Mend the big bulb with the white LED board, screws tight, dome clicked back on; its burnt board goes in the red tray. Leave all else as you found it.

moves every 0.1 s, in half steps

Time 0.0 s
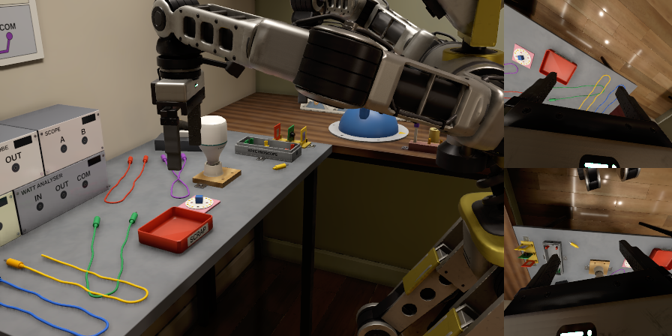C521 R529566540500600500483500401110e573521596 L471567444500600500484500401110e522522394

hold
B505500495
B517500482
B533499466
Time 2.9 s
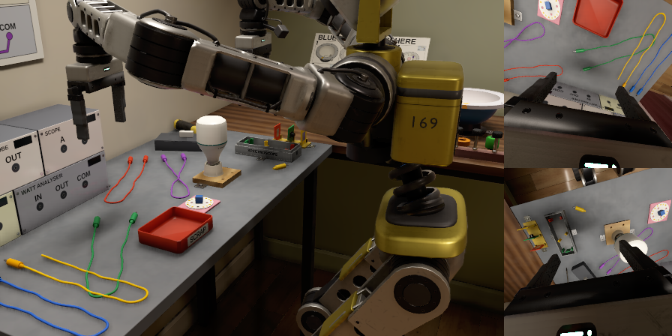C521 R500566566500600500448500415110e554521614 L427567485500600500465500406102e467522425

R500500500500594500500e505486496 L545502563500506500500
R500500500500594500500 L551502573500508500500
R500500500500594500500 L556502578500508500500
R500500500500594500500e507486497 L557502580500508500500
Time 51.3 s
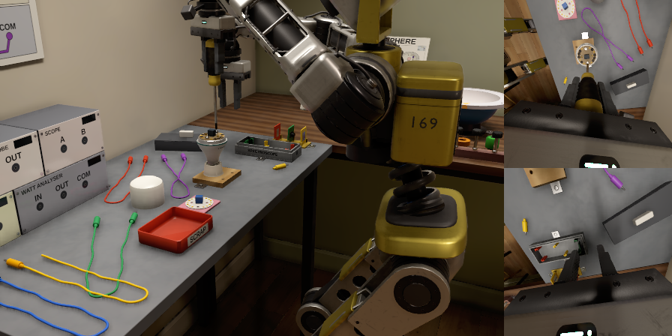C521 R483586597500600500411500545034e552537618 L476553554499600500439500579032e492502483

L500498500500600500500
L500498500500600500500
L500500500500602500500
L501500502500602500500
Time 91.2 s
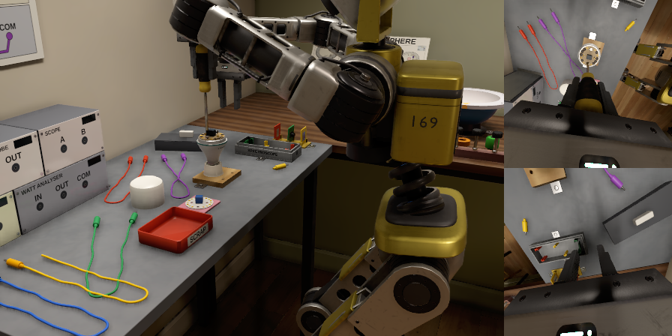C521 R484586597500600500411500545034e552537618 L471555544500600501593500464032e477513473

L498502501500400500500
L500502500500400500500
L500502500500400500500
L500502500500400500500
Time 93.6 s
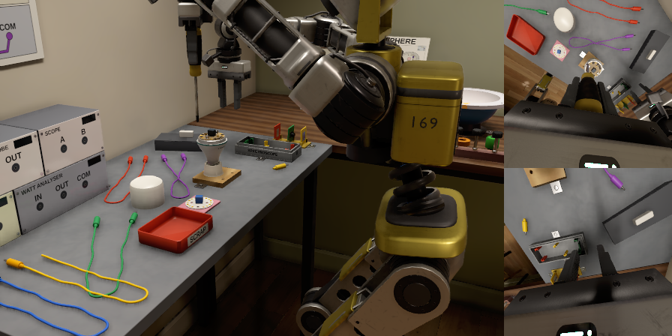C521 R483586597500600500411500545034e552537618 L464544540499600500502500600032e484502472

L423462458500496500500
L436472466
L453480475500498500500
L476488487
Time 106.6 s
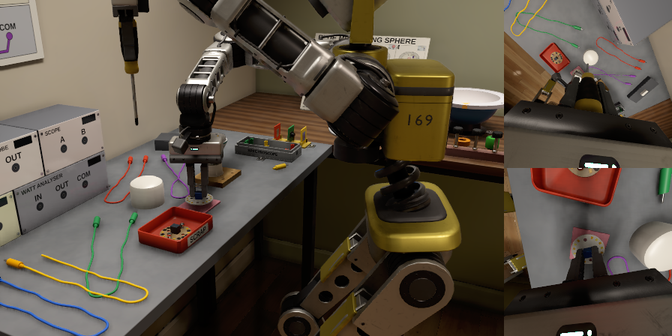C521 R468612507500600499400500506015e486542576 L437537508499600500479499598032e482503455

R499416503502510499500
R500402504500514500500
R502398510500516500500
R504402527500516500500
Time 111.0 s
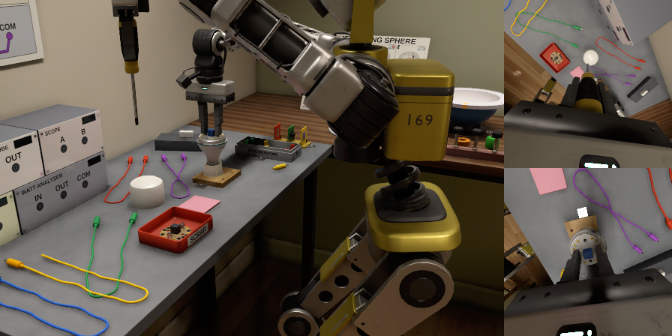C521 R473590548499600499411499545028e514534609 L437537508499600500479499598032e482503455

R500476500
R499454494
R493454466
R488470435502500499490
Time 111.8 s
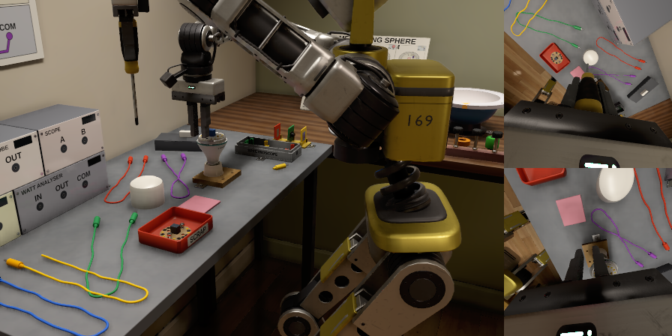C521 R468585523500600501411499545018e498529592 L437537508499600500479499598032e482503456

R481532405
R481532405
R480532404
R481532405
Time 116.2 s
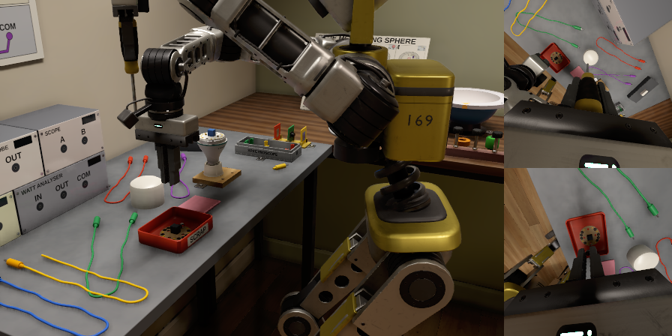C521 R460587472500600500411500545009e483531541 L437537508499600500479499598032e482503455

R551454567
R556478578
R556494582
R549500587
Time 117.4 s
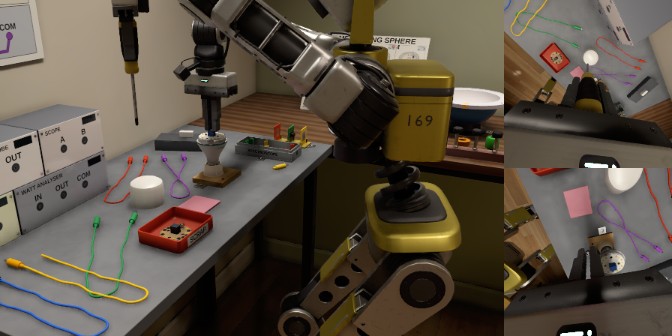C521 R475581530500600499411500545009e502530597 L437537508499600500479499598032e482504456

R471512590
R481526559
R492536526
R499528507
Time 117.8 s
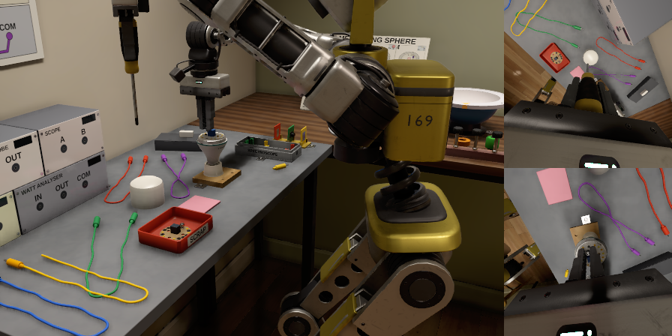C521 R471586543500600499411501545009e509535605 L437537508499600500479499598032e482503456

R499510503
hold
hold
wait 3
R499508498
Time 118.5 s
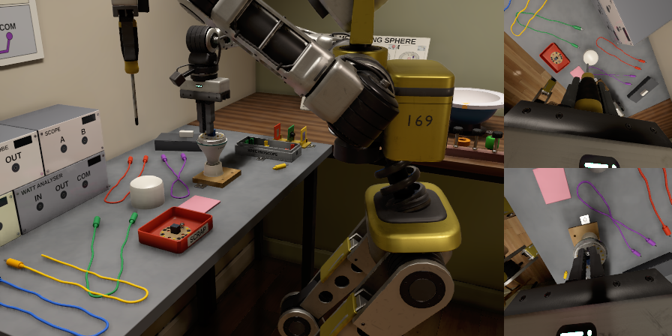C521 R471588544500600500411500545009e509535605 L437537508499600500479499598032e482503456

R499516498
R500516500
R500512500
hold
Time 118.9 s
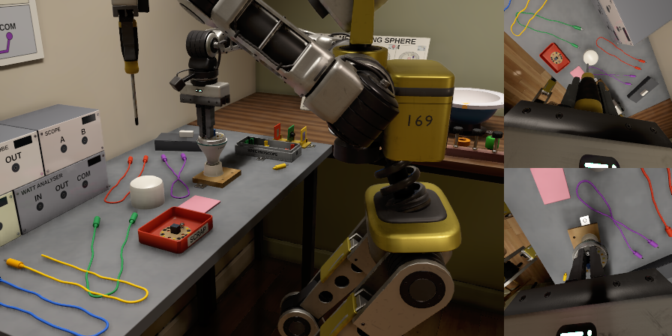C521 R471590543500600500411500545009e508537605 L437537508499600500479499598032e482503456

hold
hold
R500502500500500500508
hold
hold
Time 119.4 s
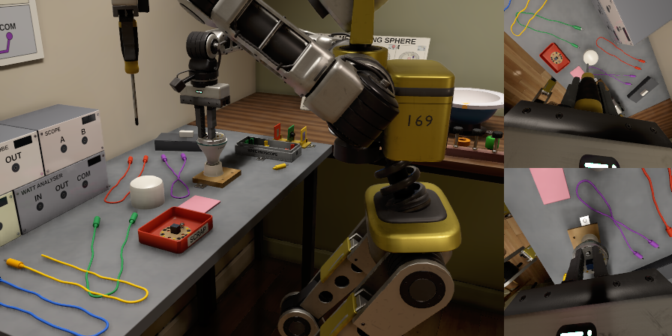C521 R471591543500600500411500545017e508537605 L437537508499600500479499598032e482503456

hold
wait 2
R500478500
R499458494
R496458467e479470474
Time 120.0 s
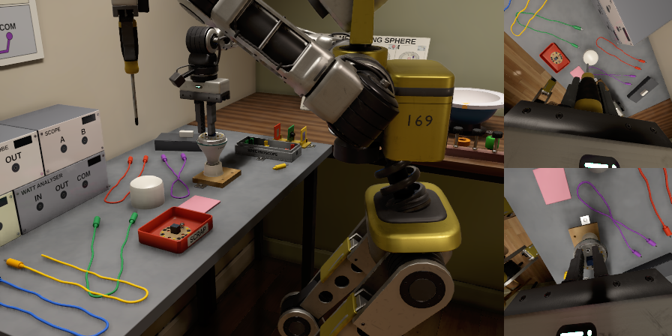C521 R471587543500600500411500545017e508535605 L437537508499600500479499598032e482503456

R491472438
R489496419
R488518411
R488530411
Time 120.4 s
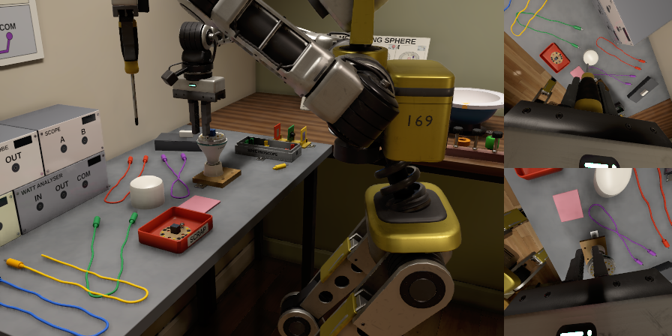C521 R469585527500600500411500545017e498532593 L437537508499600500479499598032e482504456

R489534410
R489534410
R488536411
R488536411
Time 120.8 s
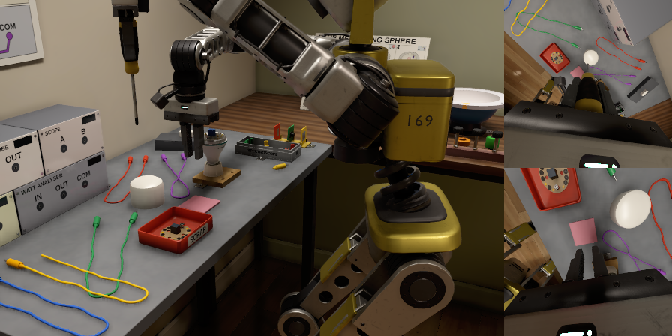C521 R466592508500600500411500545017e487534576 L437537508499600500479499598032e482503456

R488536411
R488536413
R489538415
R490542416
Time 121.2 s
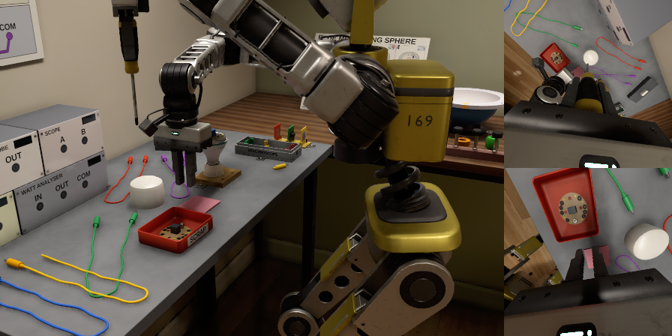C521 R464599491500600500411500545017e482539558 L437537508499600500479499598032e482504456

R491548427
R493550457
R498546486
R498528501
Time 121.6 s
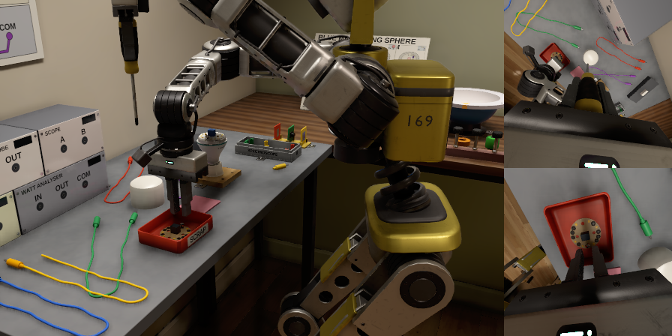C521 R462611478500600500411500545017e481545547 L437537508499600500479499598032e482504456

R501510502
hold
hold
hold
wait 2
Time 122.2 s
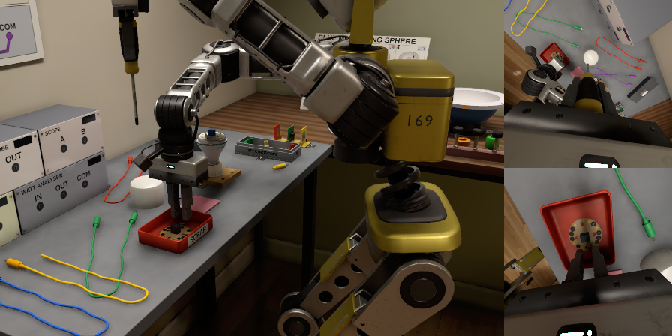C521 R462612479500600500411500545017e481546547 L437537508499600500479499598032e482504456

R500510500
R502520499
R502522499
R500516500
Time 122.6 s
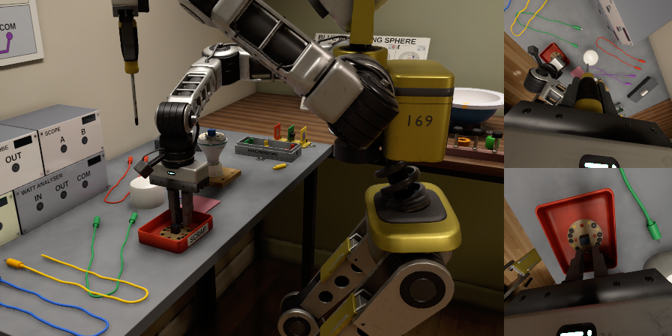C521 R462616479500600500411500545017e481548547 L437537508499600500479499598032e482504456

hold
hold
R500500500500500500497
hold
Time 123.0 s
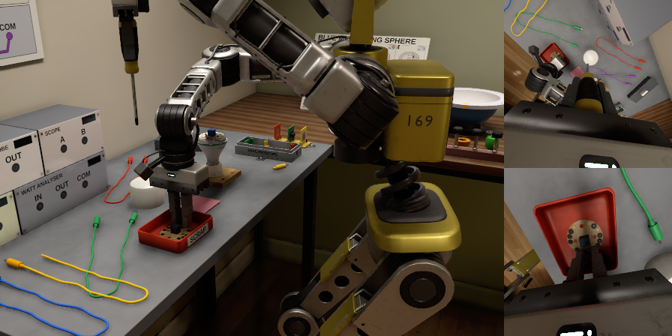C521 R462616479500600500411500545014e481548547 L437537508499600500479499598032e482504456

R500500500500500500497
hold
R502500499500500500497
hold
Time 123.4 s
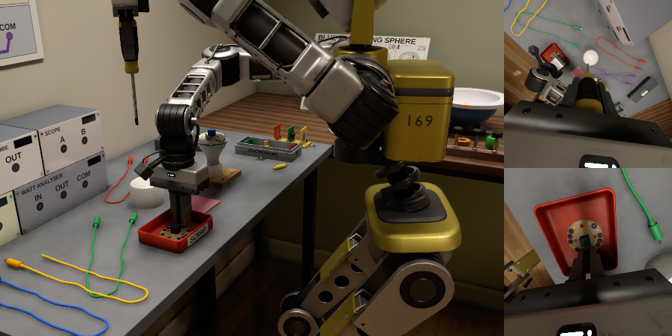C521 R462616479500600500411500545009e481548547 L437537508499600500479499598032e482504456

hold
hold
R500488500
R500472500
R500450500
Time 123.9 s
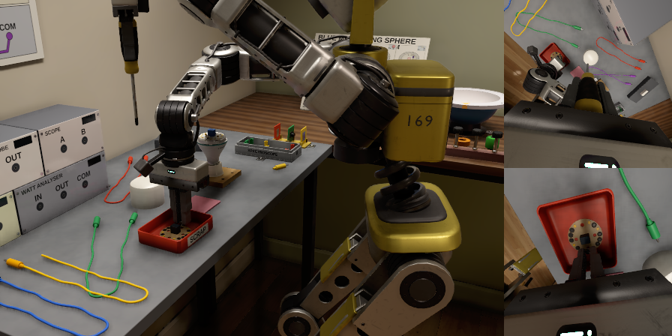C521 R462614479500600500411500545009e481547547 L437537508499600500479499598032e482504456

R500432500
R500414504
R501404513e506440513
R506406532e508442532
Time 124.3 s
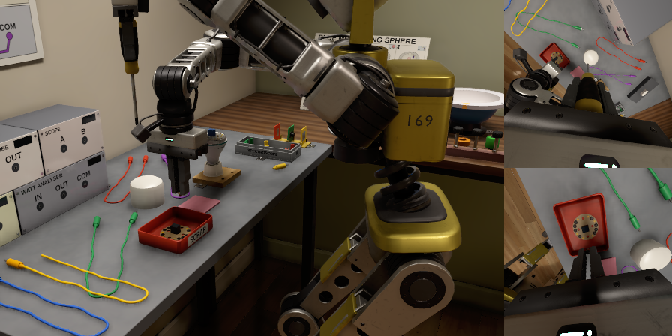C521 R462596480500600500411500545009e481537549 L437537508499600500479499598032e482503456

R511416552
R513438576
R515460590
R517480598502500499500
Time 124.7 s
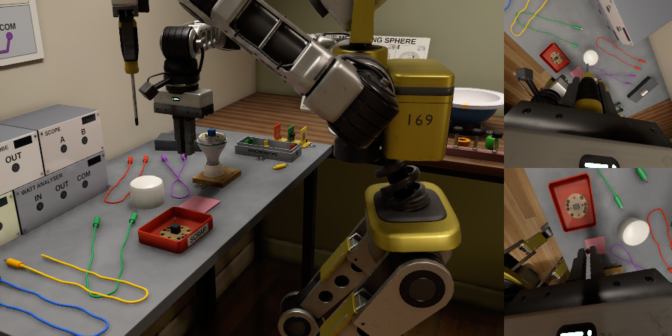C521 R465582495500600500411500545009e485529565 L437537508499600500479499598032e482503455

R518494602
R519500604
R519500604
R518500602
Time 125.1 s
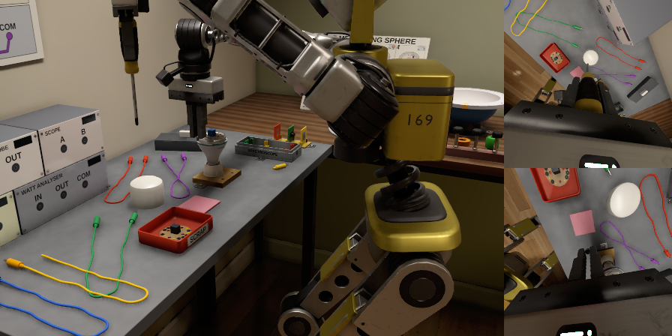C521 R469581517500600500411500545009e493530585 L437537508499600500479499598032e482503455

R518500602
R519500604
R519502604
R518506602
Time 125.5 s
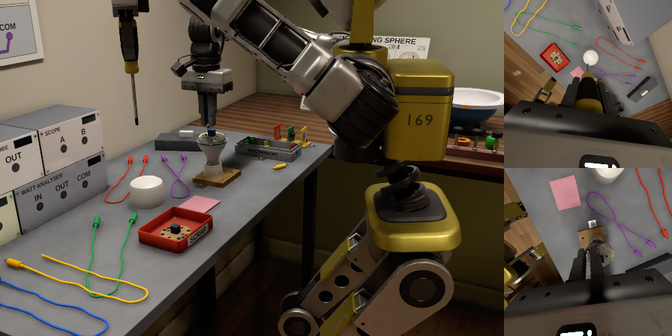C521 R473581539500600500411500545009e507534603 L437537508499600500479499598032e482503455

R518510595e573516559
R512524565e553514539
R505536531e526512519
R500528509e508510507
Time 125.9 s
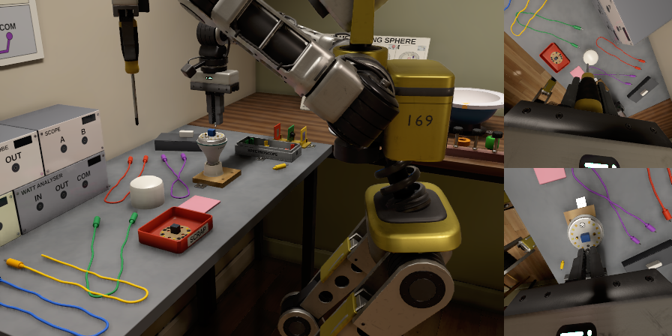C521 R476586554500600500411500545009e518537612 L437537508499600500479499598032e482503456

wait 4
R500500500
hold
hold
R502508499
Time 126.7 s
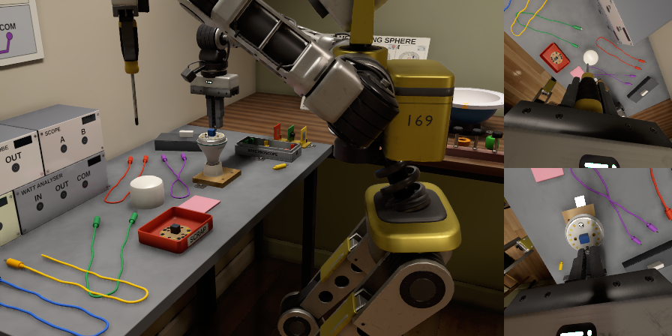C521 R476587554500600500411500545009e518538612 L437537508499600500479499598032e482503456

R502516499
R500518500
R500512500
R500506500
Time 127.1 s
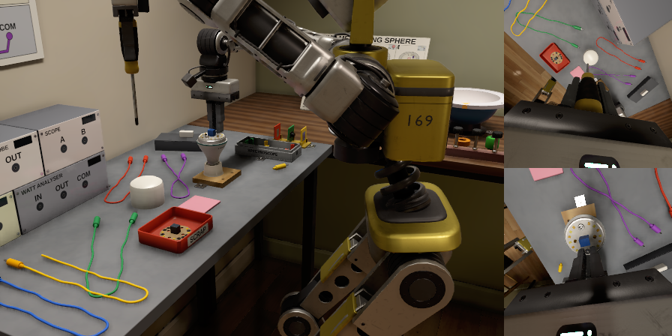C521 R476590554500600500411500545009e518539612 L437537508499600500479499598032e482503456

hold
hold
R500502500498500501508
hold
R500502500500500500500
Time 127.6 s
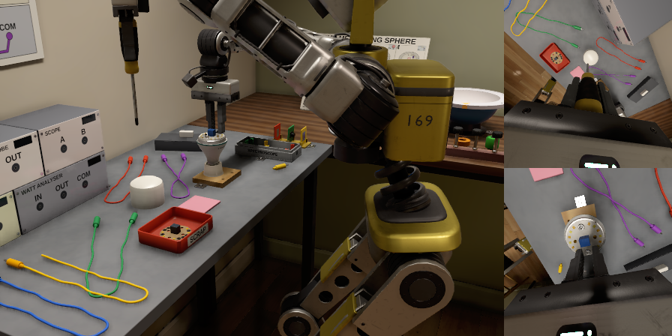C521 R476591554500600500411500545017e519539613 L437537508499600500479499598032e482503456

hold
hold
hold
R500480500498500501500
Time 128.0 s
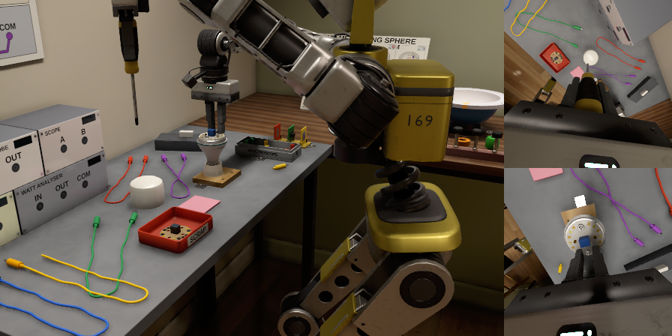C521 R476591554500600500411500545017e518539613 L437537508499600500479499598032e482503456

R500462500495500503500
R497466497484500508500
R493482494475500514529
R490488493469498514500
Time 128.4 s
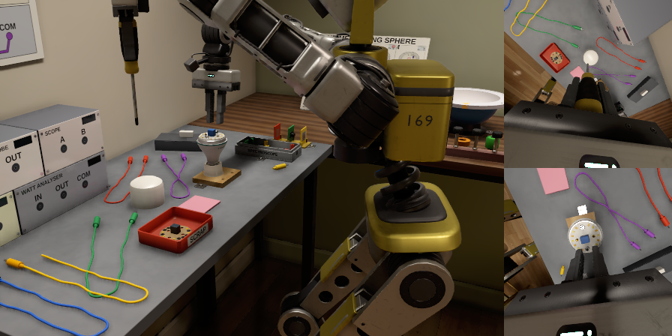C521 R475584553493599486411500545032e523539615 L437537508499600500479499598032e482503456

R488488492467498515500
R484484494466500518500
R482484495468500517500
R480482496467498515500
